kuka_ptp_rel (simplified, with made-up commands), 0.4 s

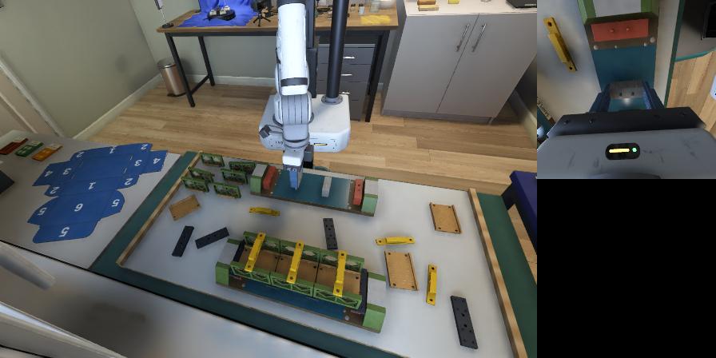R joints -8 13 136 1 30 105, 405 51 65, 0 1 -100, -99 13 0, 54. Torso joints 378. Camera 926 112 599, -67 -19 -72, -18 98 -10

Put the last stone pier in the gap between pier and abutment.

PTP_REL {A1 0.13, A2 1.89, A3 1.03, A4 0.76, A5 -3.49, A6 -0.82}
GRIP(45.4)
